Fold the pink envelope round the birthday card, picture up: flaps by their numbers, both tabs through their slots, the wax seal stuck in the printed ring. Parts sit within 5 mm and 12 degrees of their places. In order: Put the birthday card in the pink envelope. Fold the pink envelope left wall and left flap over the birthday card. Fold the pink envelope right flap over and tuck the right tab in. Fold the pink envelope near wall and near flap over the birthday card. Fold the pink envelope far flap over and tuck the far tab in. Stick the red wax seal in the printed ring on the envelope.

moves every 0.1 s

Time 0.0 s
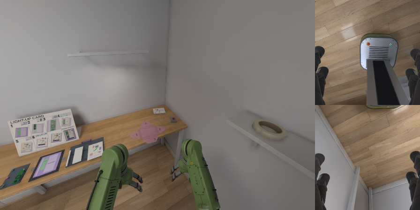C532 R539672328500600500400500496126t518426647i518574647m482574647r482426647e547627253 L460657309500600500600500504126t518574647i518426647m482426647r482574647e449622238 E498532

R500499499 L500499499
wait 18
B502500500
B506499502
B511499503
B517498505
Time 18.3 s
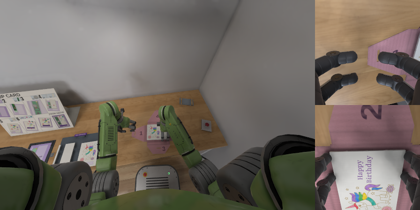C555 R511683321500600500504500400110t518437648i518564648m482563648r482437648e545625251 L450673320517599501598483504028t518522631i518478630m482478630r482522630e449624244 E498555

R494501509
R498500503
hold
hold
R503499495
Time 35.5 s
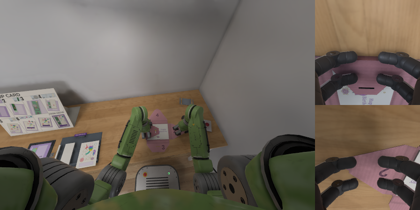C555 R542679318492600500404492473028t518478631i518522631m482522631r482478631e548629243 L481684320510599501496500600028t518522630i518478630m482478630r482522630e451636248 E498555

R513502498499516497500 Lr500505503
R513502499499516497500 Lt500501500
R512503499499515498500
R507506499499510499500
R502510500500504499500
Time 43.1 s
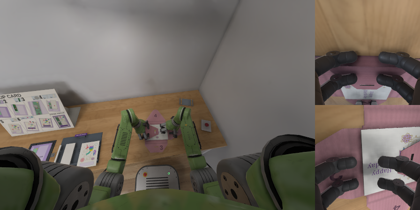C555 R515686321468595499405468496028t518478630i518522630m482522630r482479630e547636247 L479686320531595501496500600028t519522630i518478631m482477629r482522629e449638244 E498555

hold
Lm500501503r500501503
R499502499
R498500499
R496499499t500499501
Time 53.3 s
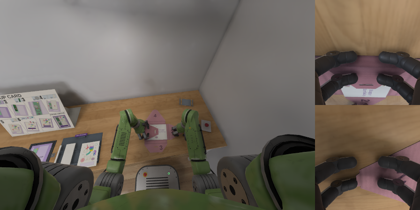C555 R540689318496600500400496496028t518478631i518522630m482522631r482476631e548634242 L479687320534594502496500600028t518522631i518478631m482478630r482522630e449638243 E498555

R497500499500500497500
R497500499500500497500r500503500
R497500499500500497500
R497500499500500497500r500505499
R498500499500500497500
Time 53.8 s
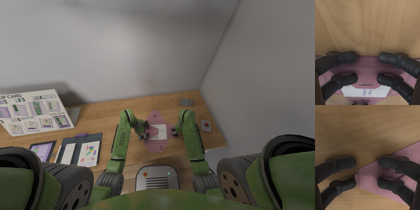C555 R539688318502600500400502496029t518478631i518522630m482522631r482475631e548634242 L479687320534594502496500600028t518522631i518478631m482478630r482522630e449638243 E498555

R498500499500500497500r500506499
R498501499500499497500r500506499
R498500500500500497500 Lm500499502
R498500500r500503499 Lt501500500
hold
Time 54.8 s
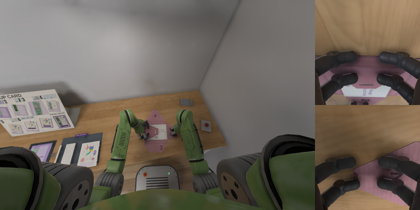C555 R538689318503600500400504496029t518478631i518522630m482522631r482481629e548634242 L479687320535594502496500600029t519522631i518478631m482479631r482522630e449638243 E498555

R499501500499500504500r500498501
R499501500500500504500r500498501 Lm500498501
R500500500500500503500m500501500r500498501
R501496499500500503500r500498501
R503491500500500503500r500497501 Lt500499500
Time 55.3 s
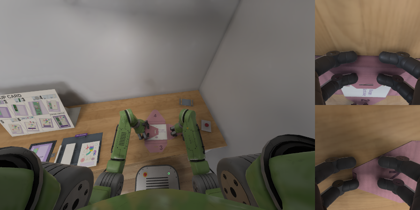C555 R538688318497600500400497496029t518478631i518522630m482522631r482479630e548634242 L479687320535594501496500600029t519522631i518478631m482478630r482522630e449638243 E498555

R507492504500500505500r500498501 Li500495502
R510497509500500508500r500499500
R510502511499500508500r500501500 Lm500498502
R508504510499500507500 Li500495503
R505502506 Lm500498502
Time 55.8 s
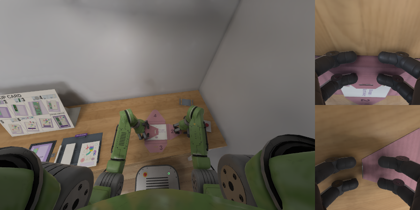C555 R542687322484599499401484496029t518477631i518522630m482522631r482478631e548634246 L479687320535594501496500600028t519521630i518478630m482478630r482522630e449638243 E498555

Lt500501500i500496503
Rt500501500 Lm500498502
hold
hold
R500500500
R498501500500500501500
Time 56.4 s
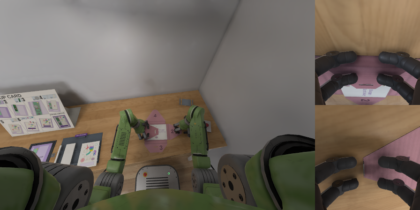C555 R542687322484599499401484496028t518478631i518522630m482522631r482478631e548634247 L479687320535594501496500600029t519522630i518478630m482478630r482522630e449638243 E498555

R495504500500500502500
R494504499
R494502499
R494501499 Lm500497502
R494501499r500499500
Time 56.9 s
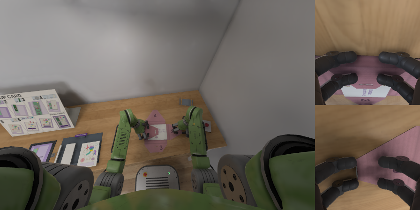C555 R539688322483599499402483496029t518478630i518522630m482522631r482478630e548635247 L479687320535594502496500600029t519522630i518478630m482478630r482522630e449638243 E498555

R495497499500500501500
R496491499t500501500
R496484500r500501500
R494479499500500502500t500503499 Li500497504
R492476499r500502500
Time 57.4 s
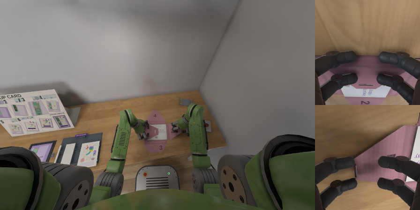C555 R537681322481598499402481496031t518475631i518522630m482522631r482476631e547633247 L479687320535594501496500600029t519522630i518478630m482478631r482522630e449638243 E498555

R488475499t500504499r500503500
R485477499500500502500t500504498i500498499m500497499r500504498
R482480498t500506498i500494498m500494498r500507497 Lm500498502
R480482498499500502500t500507497i500491497m500491496r500509496 Li500496504
R479485498499500502500t500502499i500497499m500497498r500503499
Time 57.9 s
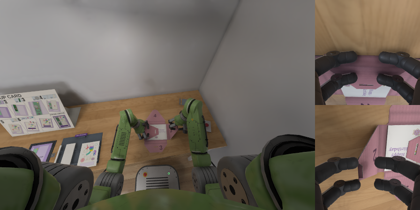C555 R529670322479598499402479496018t518482628i518516628m482516628r482483628e547630248 L479687320535594501496500600028t519522630i518478631m482477631r482522630e449638243 E498555

R478488498t500501500i500499500m500499500r500503500 Lm500498501
R477490499500500502500i500501501m500502501r500499501
R483490499t500499501i500502501m500502501r500499501 Lm500499501
R496490500i500503501m500503501r500497501 Lm500499500
R511496500t500498501i500503501r500497501
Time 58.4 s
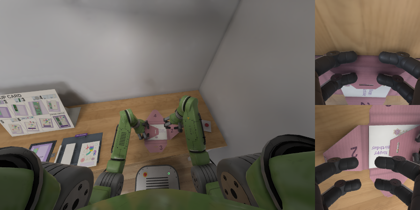C555 R522664322477597499403477496022t518481629i518518629m482518629r482482629e547628250 L479687320535594501496500600028t519522630i518478631m482477631r482522630e449638243 E498555

R523507501t500497502i500504502m500504502r500496502
R530517501
R530523501e501504495
R523520500e501503496
R511510500m500501500r500499500e500502498 Li500495504
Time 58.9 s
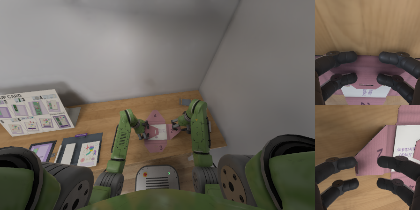C555 R536673322477597499403477496028t518478631i518521631m482521631r482479631e548629248 L479687320535594501496500600028t519522630i518478631m482477631r482522630e449638243 E498555

Lm500499500
Lm500500499
Lm500501500
hold
hold
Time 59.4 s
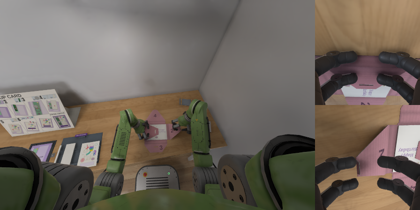C555 R536673322477597499403477496028t518478631i518521631m482522631r482478631e548630248 L479687320535594501496500600028t519522630i518478631m482478631r482522630e449638243 E498555

R503507500
R508517501
R505518501
R498512500
R491504499
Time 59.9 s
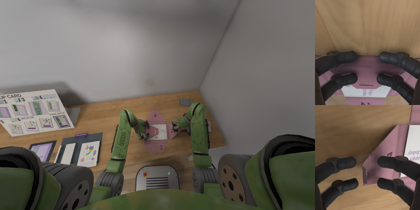C555 R537680322477597499403477496028t518478631i518521631m482522631r482478631e548632248 L479687320535594501496500600028t519522630i518478631m482478631r482522630e449638243 E498555

R488499499
R486492499
R483484499
R481480499
R480481499 Li500494503
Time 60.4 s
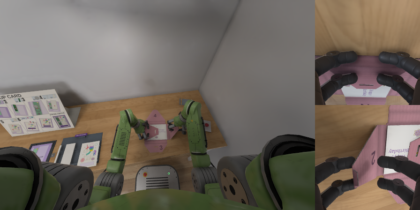C555 R528673322478597499403478496028t518478631i518521631m482522631r482478631e548631248 L479687320535594501496500600028t519522630i518478631m482478631r482522630e449638243 E498555

R477484499
R474486499
R471489498
R470493498500500502500 Li500494504
R471499498499500504500
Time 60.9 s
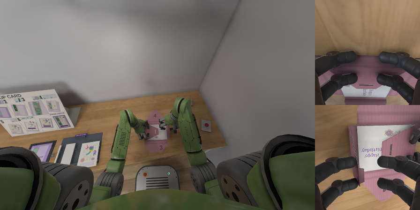C555 R513667321476597499403476496028t518478631i518521631m482522631r482478631e547630251 L479687320535594501496500600029t519522630i518478630m482478631r482522630e449638243 E498555

R473504499499500506500
R476508499500500508500
R479512499500500511500
R482515498500500512500t500501499
R485518499500500511500
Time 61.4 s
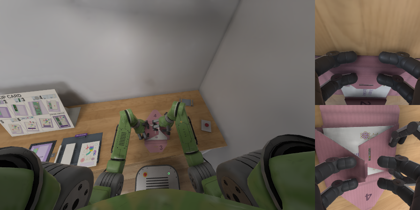C555 R501673321461592498408461496028t518478631i518521631m482522631r482478631e546636251 L479687320535594501496500600029t519522630i518478630m482478631r482522630e449638243 E498555

R490520499500500508500
R497521499
R508518500500500498500
R521514501500500494500
R529511501501500492500
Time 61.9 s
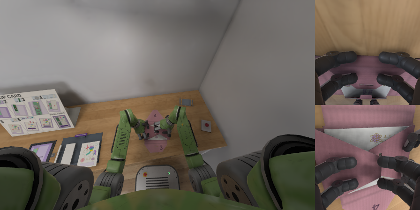C555 R505683321461592498408461496027t518478630i518521631m482522631r482478630e547638249 L479687320535594501496500600029t519522630i518478630m482478631r482522630e449638243 E498555

R532510500501500492500
R529507500500500493500
R522503501500500495500
R514503501500500496500
R507507500500500495500
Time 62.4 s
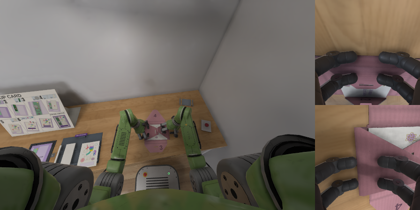C555 R517686322470595498405470496027t518478630i518521631m482522630r482478630e547638248 L479687320535594501496500600029t519522630i518478630m482478631r482522630e449638243 E498555

R501507499500500495500
R495504499500500496500
R494500499500500499500i500501500
R496497500500500503500t500499501 Li500494505
R498495500501500504500
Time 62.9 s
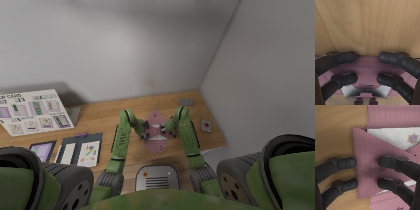C555 R516687322472596498404472496028t518478631i518522631m482522630r482477631e547638248 L479687320535594501496500600029t519522630i518478630m482478631r482522630e449638243 E498555

R497494500
R496494499500500500500
R496495499500500499500
R495496499500500498500
R494497500500500498500
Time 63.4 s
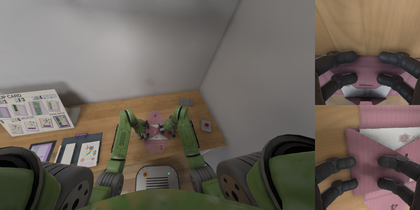C555 R513684321473596499404473496028t518478631i518522631m482522630r482478631e547638248 L479687320535594501496500600029t519522630i518478631m482478631r482522630e449638243 E498555

R494498500500500498500
R494498500500500498500
hold
R502500500
R504500499 Li500494504
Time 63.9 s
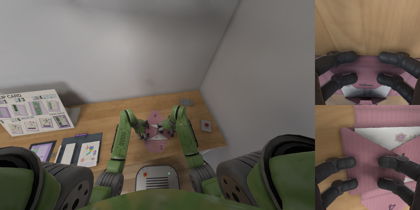C555 R512684322475597499403475496029t518478631i518522631m482522630r482478631e547637249 L479687320535594501496500600029t519522630i518478631m482478631r482522630e449638243 E498555

R503500499
hold
R500500500
hold
R501501499500500502500
R502504498500500507500
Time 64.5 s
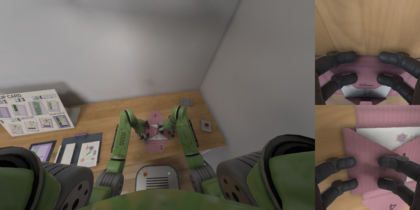C555 R513684321474597499404474496029t518478631i518522631m482522630r482478631e547637249 L479687320535594501496500600029t519522630i518478631m482478631r482522630e449638243 E498555

R506504499500501507500
R512503500500501502500
R513504500500500498500
R508508499500499495500
R501508499500500494500
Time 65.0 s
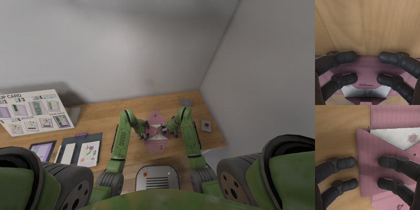C555 R517687321471596499404471496029t518478631i518522631m482522630r482478631e548638247 L479687320535594501496500600029t519522630i518478631m482478631r482522630e449638243 E498555

R493504499500500495500
R492500499500500499500t500501500
R495497500500500504500
R497495500500500505500t500501499e500496498 Le500502498
R496494500t500502499
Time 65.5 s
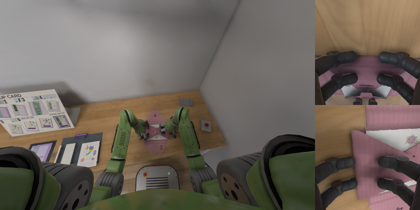C555 R515687321472596499404472496030t518476631i518522631m482522630r482477631e547638247 L479687320534594501496500600029t519522630i518478631m482478631r482522630e449638243 E498555

R495494499r500502499
R494494499500500499500t500503498
R493495499500500498500t500504498r500503499
R492496499500500498500t500504498r500504499
R492497500500500498500t500504499
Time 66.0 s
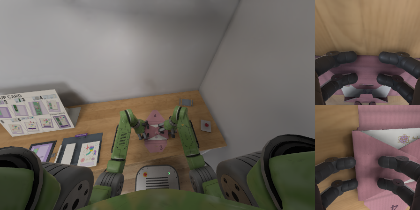C555 R513685321474596499404474496029t518478630i518522631m482522630r482478630e547637248 L479687320535594501496500600029t519522630i518478630m482478631r482522630e449639243 E498555

R492498500r500502500
R496499500500500499500
R503499499
R505499500r500499501
R503500500t500501500
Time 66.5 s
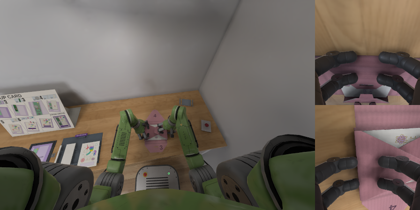C555 R512684321475597498403475496026t518480630i518522631m482522630r482479630e547637249 L479687320535594501496500600029t519522630i518478630m482478631r482522630e449639243 E498555

Rt500499500r500499500
Rt500499501r500499500 Lm500499500
hold
Rt500499501
hold
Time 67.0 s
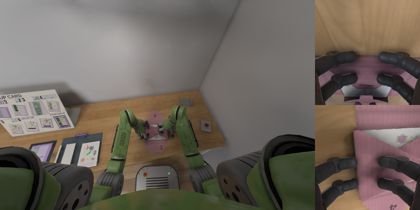C555 R513684321475597498403475496027t518479630i518522631m482522630r482478631e547637249 L479687320535594501496500600029t519522630i518478630m482478630r482522630e449639243 E498555

Rt500498501
L500501498500500498500
R501500499501500499500 L499499498500500497500
R501501499501500498500t500498502 L498498498500500496500
L498497498501500496500
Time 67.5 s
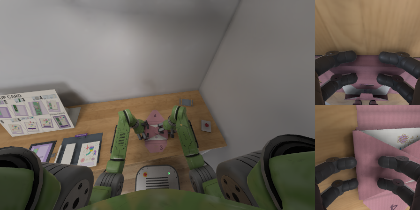C555 R513684321477597499403477496028t518478630i518522631m482522630r482478631e547637248 L478687320538593501496500600030t519522630i518476632m482478631r482522630e449639243 E498555

R499500499500500498500 L499498498501500497500i500496502
R499501499500500497500 L501499499
R499501500500500497500 L502500499i500500499
R500501500500500497500 Li500501499
R500501499
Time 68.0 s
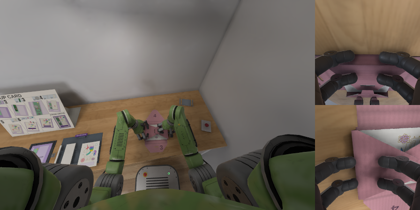C555 R513684321482598499402482496029t518477631i518522631m482522630r482478631e547636249 L479686319540591502496500600032t519522630i518474633m482478631r482522630e449639242 E498555

Li500502499
Rt500500501
Li500503498
hold
Rt500501500 Li500502499
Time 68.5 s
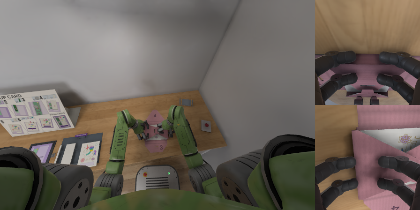C555 R513684321482598499402482495029t518477631i518522631m482522630r482478631e547636249 L479686319540591502496500600030t519522630i518477631m482478631r482522630e449639242 E498555

hold
hold
hold
R499501499500501498500
R498501499501501495500
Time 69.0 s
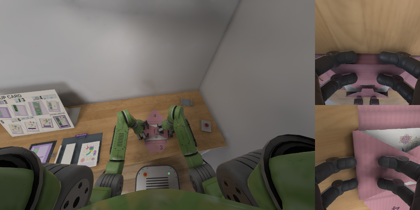C555 R513684321483599499402483496028t518478631i518522631m482522630r482478631e547636249 L479686319540591502496500600029t519522630i518478631m482478631r482522630e449639242 E498555

R497501499501500495500
R497501499500500497500
R498502499500500498500
R498502499
R498501499500500499500
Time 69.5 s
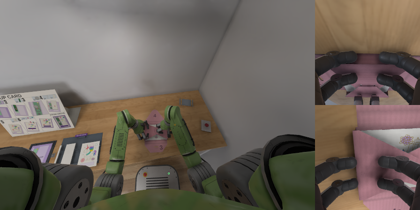C555 R512685321489599499401489496028t518478630i518522631m482522630r482478631e546636251 L479686319540591502496500600029t519522630i518478631m482478631r482522630e449639242 E498555

R498501499500500499500t500499502
R497501499
R497501499501500499500 Lm500501500
hold
hold
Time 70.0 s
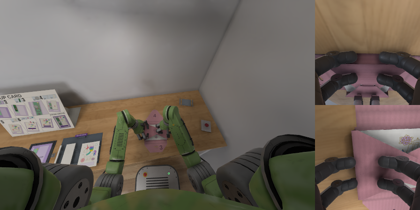C555 R512685321492600500400492496029t518477630i518522631m482522630r482477631e546636251 L479686319540592502496500600029t519522630i518478631m482478631r482522630e449639242 E498555

R499502499500500499500t500501502r500502499
R499502499500500498500 L501499499
R498502499500500497500r500502499
hold
R499502499t500501502r500503499
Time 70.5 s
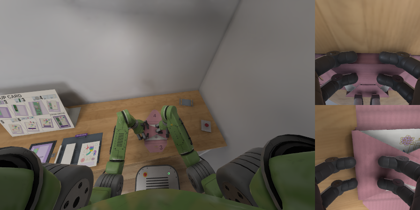C555 R512685321495600499400495496029t518477631i518522631m482522630r482477631e545635252 L479686319540592502496500600028t519522630i518478630m482478630r482522630e449639242 E498555

hold
R501501499500500505500r500503498 L499499499500500496500t500499500
R502500499500500511500e502501496 L498500499500500492500e500508500
R504500499500501513500t500501501r500502499 L497500499500500490500
R503499499501501510500r500499501 L498498500500500492500
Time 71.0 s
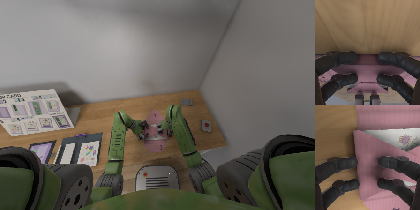C555 R512683321483599499401483496027t518480631i518522631m482522630r482480629e546635250 L478685319549587502496500600028t519522630i518478631m482478630r482522630e449640242 E498555

Rt500499501
Rt500498501
hold
hold
R502494500500498500500t500497501 L499494498
R504485502500495500500 L498486496500500502500
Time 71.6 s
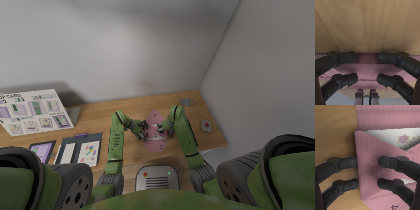C555 R513682321480598499402480495028t518478632i518522631m482522630r482479630e547635249 L478684319552586502496500600028t519521630i518478631m482478630r482522630e449642242 E498555

R499484508500484499500t500499499 L504484487501500506500
R491489515499472497500t500501499 L513488475503499511500
R484493519499463497500 L521493466504499515500t500501500
R481495521498458498500 L525496461505499517500
R480497523497456500500 L526498460505499518500
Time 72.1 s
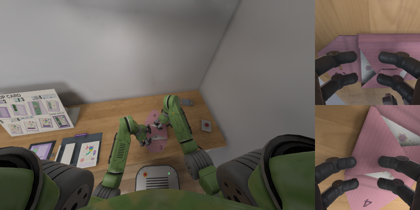C555 R508677329487598488417482446028t518478631i518522631m482522630r482479630e541628265 L485679306531595508495493600028t519522630i518478631m482478630r482522630e446640230 E498555

R480497523496456501500 L525499461504499517500
R480499522495457503500 L523502465504499514500
R481500522495458504500 L520505470504499512500
R483504521494460505500 L516509475503499511500
R485508519494463506500 L513511479502500509500
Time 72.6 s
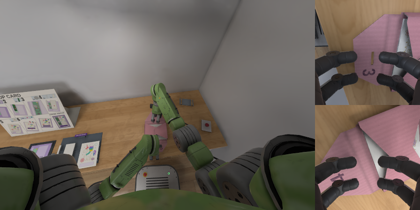C555 R498677341498596471480471406028t518478631i518522631m482522630r482479630e530615288 L495681289505599516495484599029t519522630i518478631m482478630r482522630e436639231 E498555

R490507513496474505500 L509509485501500505500
R496503504499489503500
R500500499
R501499498501500500500
hold
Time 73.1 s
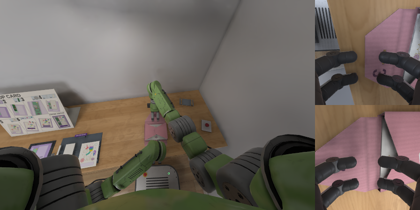C555 R495679344501594467504467406028t518478631i518522631m482522630r482479630e526611295 L497683285500598518496483598029t519522630i518478631m482478630r482522630e435639232 E498555

hold
R499505500 L500500503498487498500
R497511501500499500500 L500498506496469496500
R498514500 L500497508496458494500
R499513500 L501497509496455494500
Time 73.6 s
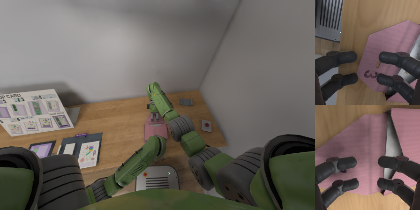C555 R494683345502594467505467406028t518478631i518522631m482522630r482479630e525613296 L497682288500599513459488590029t519522630i518478631m482478630r482522630e439640234 E498555

R500511499 L500497509496455495500
R500508499 L500497508496456496500
R501504499 L500499509495457497500
L500503512494458497500
R501503498t500498501 L500509514493460498500
